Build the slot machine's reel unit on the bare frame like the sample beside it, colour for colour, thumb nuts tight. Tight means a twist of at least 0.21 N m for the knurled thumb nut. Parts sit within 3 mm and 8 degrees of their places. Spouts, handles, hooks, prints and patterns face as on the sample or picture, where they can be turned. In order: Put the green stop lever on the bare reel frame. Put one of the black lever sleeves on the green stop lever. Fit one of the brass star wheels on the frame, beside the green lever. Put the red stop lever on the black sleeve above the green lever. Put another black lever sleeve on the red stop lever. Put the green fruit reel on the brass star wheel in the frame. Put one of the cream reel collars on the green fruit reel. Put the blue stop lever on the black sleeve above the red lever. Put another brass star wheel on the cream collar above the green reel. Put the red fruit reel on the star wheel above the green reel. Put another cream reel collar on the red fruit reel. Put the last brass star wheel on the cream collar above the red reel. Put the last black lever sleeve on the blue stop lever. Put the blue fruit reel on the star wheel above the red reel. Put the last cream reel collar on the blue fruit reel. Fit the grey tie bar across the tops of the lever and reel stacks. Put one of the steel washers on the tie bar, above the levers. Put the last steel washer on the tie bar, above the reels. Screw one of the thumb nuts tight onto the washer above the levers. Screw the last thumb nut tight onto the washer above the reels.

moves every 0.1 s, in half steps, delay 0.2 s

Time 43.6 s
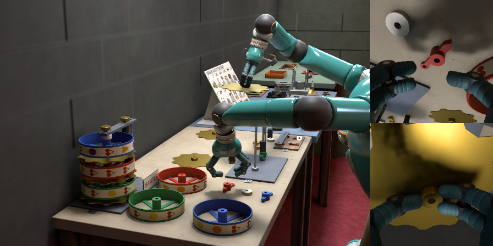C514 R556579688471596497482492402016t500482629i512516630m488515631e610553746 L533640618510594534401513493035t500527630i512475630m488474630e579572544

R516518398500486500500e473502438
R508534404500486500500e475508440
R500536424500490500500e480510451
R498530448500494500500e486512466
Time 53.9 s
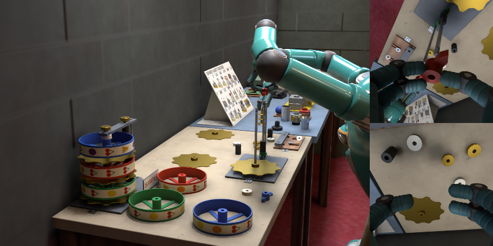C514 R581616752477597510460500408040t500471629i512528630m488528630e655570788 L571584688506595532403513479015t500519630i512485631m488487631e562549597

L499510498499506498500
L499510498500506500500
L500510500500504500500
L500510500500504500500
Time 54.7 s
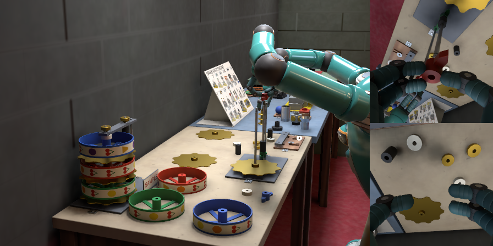C514 R581616752477597510460500408040t500471629i512528630m488528630e655570788 L571589688509595531402514485015t500519630i512485631m488487631e560552597

L500512500
L500512500
L500510500
L500510500
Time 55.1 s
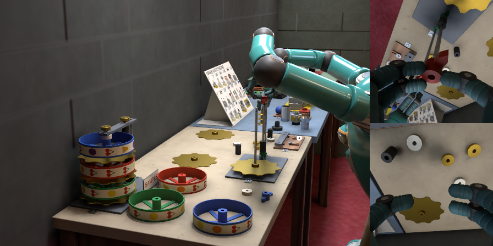C514 R581616752477597510460500408040t500471629i512528630m488528630e655570788 L571592688509595531402514485015t500519630i512485631m488487631e560553597

L500510500
L500512500
L500508500
hold
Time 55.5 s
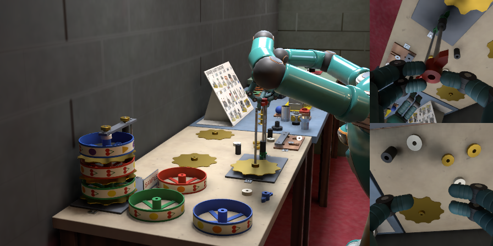C514 R581616752477597510460500408040t500471629i512528630m488528630e655570788 L571594688509595531402514485015t500519630i512485631m488487631e559554596

hold
L500522497
L499546498e497512495
L500564500
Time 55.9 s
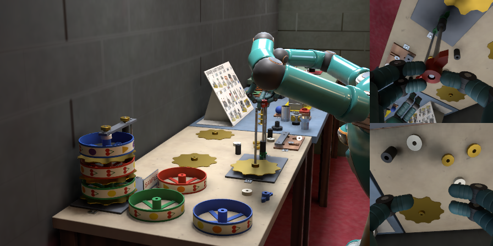C514 R581616752477597510460500408040t500471629i512528630m488528630e655570788 L571595688509595531402514485015t500519630i512485631m488487631e559555596

L500570500
L500574500
L500574500
L500572500
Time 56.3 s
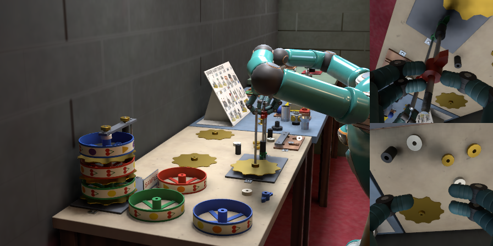C514 R581616752477597510460500408040t500471629i512528630m488528630e655570788 L571609687509595531402514485015t500519630i512486631m488487631e557561595

L500568500
L500554500
L500536500
L500518500
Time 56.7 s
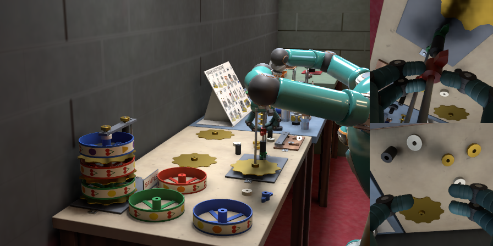C514 R581616752477597510460500408040t500471629i512528630m488528630e655570788 L571624687509595531402514485015t500519630i512486631m488487631e556568595

hold
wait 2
Rt500501500i500499500m500499500 L502500499t500493496i500506497m500506497
Rt500506498i500496499m500496499 Lt500500501i500501500m500501500
Rt500502500i500499500m500499500 L500500500t500502500i500498500m500498500
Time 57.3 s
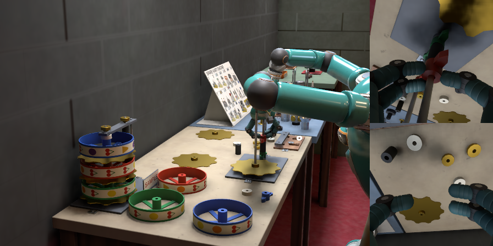C514 R581616752477597510460500408040t500471629i512528630m488528630e655570788 L570628687509595531402514485015t500519630i512486631m488487631e555569595

Rt500506498i500495499m500495499 Lt500503500i500497500m500497500
Rt500500501i500499501m500499501 Lt500504500i500495500m500495500
Rt500503499i500497499m500497499 Lt500507500i500492500m500490500
Rt500498501i500501501m500500501 Lt500507500i500490500m500488500
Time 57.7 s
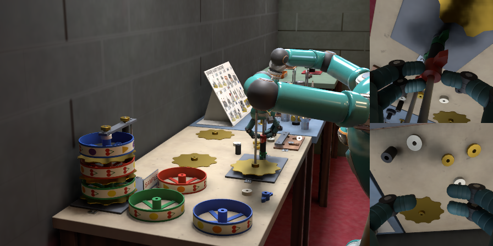C514 R581616752477597510460500408032t500475628i512524630m488525630e655570788 L571628687509595531402514485019t500521630i512484631m488485631e555569595

Lt500505499
Rt500498501
Li500498499
hold
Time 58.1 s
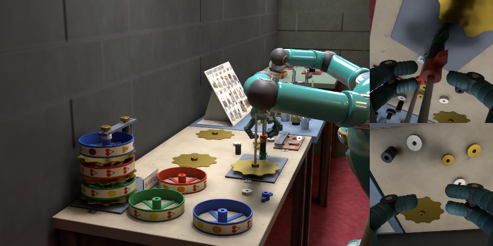C514 R581616752477597510460500408033t500474629i512524630m488525630e655570788 L571628687509595531402514485036t500528630i512474631m488474631e555569595

hold
R493506490 L500486497
R480514475498502497500 L501460492
R464526459494502492500 L502432479
R451534444491504491500 L506412464e517450466
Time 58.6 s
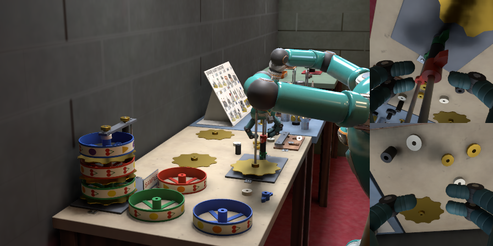C514 R580617750477597510460500408033t500474629i512524631m488525631e652571787 L571626687509595531402514485038t500528629i512473630m488473631e556568594

R444538434490504490500 L509404454
R444538432490504490500 L510402451
R447538428490506490500e422520455 L509402450498500501500
R447536425490506490500 L509402450
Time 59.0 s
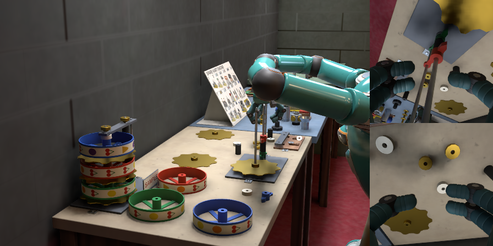C514 R569625738485599504458497410033t500474629i512525631m488525631e634577780 L572607679508595531402514485038t500528629i512473630m488473631e560558585

R449532424490506490500 L506404447500498500500
R451530424490504492500 L501412438500492500500
R458526434491504494500 L489434425498480501500
R469518449494504495500 L474466411500466503500
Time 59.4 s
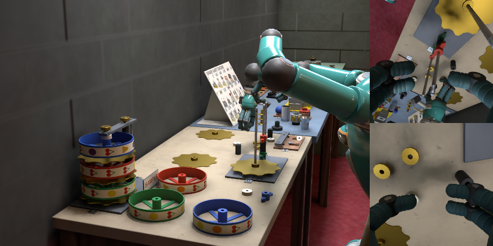C514 R560631724492600499454495412033t500474629i512525631m488525631e622580771 L574588670508595531402513484038t500528629i512473630m488473631e564552579

R481510467495502496500 L460500408501456504500
R491504484 L452532414501450504500
L449552421501448504500e548520422
L449558424499448506500
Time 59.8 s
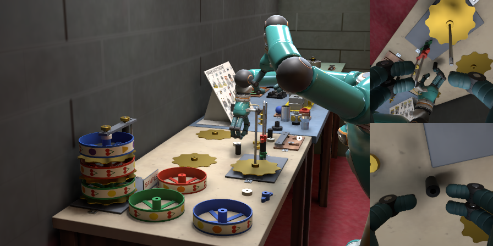C514 R552636712496600493451492413033t500474629i512525631m488525631e613584761 L567581649497595533410511458038t500528629i512473630m488473631e574553558

L449556424499448506500
L448556422498448504500
L448556422498448504500
L449558424496448505500
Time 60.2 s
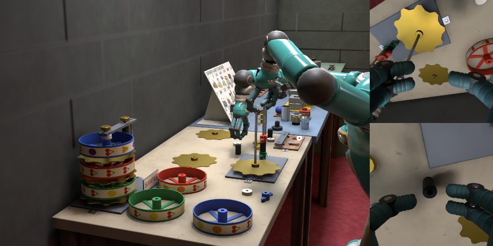C514 R552636712496600493451492413033t500474629i512525631m488525631e613584761 L557591634483594529429509430038t500528629i512473630m488473631e582556547

L447556425496448505500
L447556425496448505500
L447556425496448505500
L446556423496448505500
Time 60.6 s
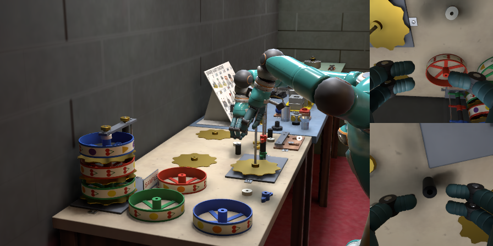C514 R552636712496600493451492413033t500474629i512525631m488525631e613584762 L544605615470594516465505407038t500528629i512473630m488473631e592561537

L443556425496450505500
L439556431497454502500
L430554439497460502500
R500500500 L422552448497470502500
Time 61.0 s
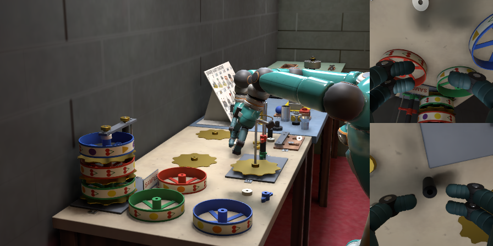C514 R552636712496600493451492413033t500474629i512525631m488525631e613584762 L532618598464593501502502400038t500528629i512473630m488473631e594563535

L424546461498482501500
L437532476498492501500
L458518488
L480508497
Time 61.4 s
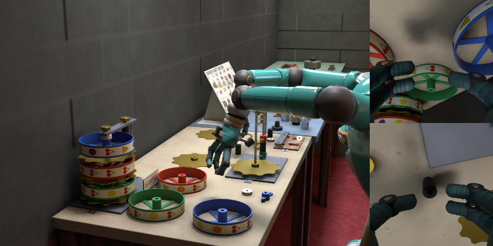C514 R552636712496600493451492413033t500474629i512525631m488525631e613584762 L516628588464593493521500402038t500528629i512473630m488473631e588566538

hold
hold
hold
R495516503
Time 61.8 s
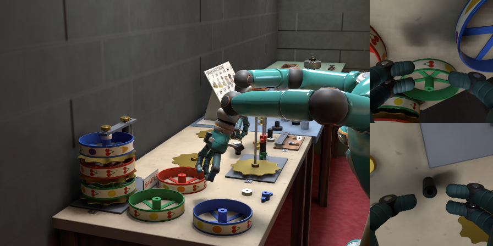C514 R552636712496600493451492413033t500474629i512525631m488525631e613584762 L512630587464593492521500402038t500528629i512473630m488473631e586566539

R491530504
R491538504
R495536503502500499500
R498532501e498508497
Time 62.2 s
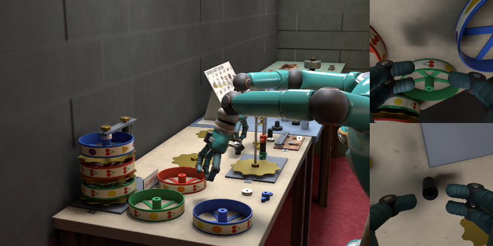C514 R551641713496600493451492413033t500474629i512525631m488525631e613587761 L512630587463593492521500402038t500528629i512473630m488473631e587566539

R500526500
R500514500
R500506500
hold
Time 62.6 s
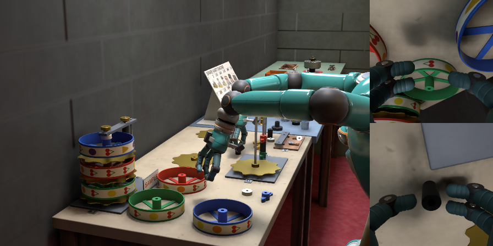C514 R551646713497600494451493413033t500474629i512525631m488525631e612589761 L512630587463593492521500402038t500528629i512473630m488473631e587566539

hold
Rt500505500i500496500m500496500
Rt500506500i500495500m500495500
Ri500495500m500495500
Ri500495500m500495500
Rt500502500i500495500m500495500
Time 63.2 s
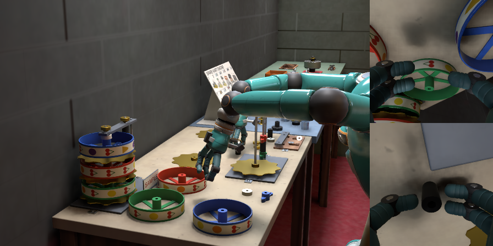C514 R551646713497600494451493413027t500477629i512522631m488522631e612589761 L512630587463593492521500402038t500528629i512473630m488473631e587566539

Ri500495500m500495500
Rt500503500i500495500m500495500
Rt500503500i500495500m500495500
Rt500504500i500495500m500495500
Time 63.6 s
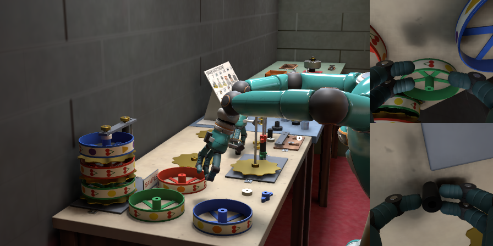C514 R551646713497600494451493413019t500481629i512516631m488517631e612589761 L512630587463593492521500402038t500528629i512473630m488473631e587566539

Rt500500499i500499499m500499499
Rt500502498i500498498m500498498
Rt500505497i500496497m500496497
Rt500506497
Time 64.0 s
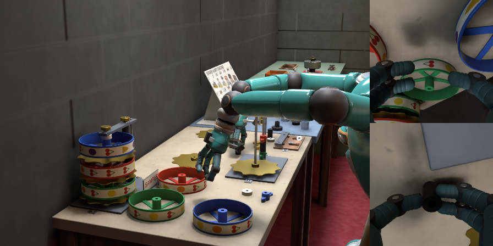C514 R551646713497600494451493413014t500482630i512513631m488513631e612589761 L512630587463593492521500402038t500528629i512473630m488473631e587566539

Rt500507497i500495498m500495498
hold
Rm500494498
hold
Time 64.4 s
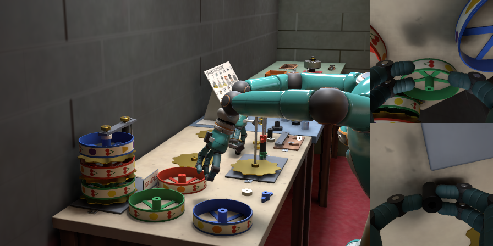C514 R551646713497600494451493413013t500483629i512513630m488513630e612589761 L512630587463593492521500402038t500528629i512473630m488473631e587566539

R500496500i500494497 L496500501500498500500
R500474500500504500500 L474500498503496500500e488496511
R500446500500506500500 L446502496506494501500
R500416500500508500500 L421506492508490501500
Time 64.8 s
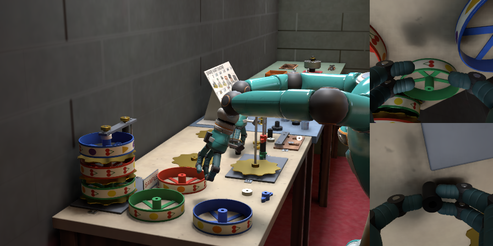C514 R551645713497600494451493413013t500483629i512513631m488513631e612588761 L511630587463593492522500402038t500528629i512473630m488473631e585566540

R500400500500512500500 L406514488510486503500
R500392497500516500500 L400520480511486505500
R505392494500516500500e500440490 L405524476511488505500
R515394482500516500500 L424524475508490504500
